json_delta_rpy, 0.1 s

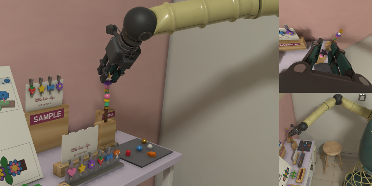R 879 243 238, 72 2 -70, 3 -100 0, 27. Camera -65 674 435, 84 -49 -24, -48 -87 8

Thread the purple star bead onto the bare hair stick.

{"arm": {"position": {"x": 0.3, "y": 0.4, "z": -2.5}, "grip": 0.19}}
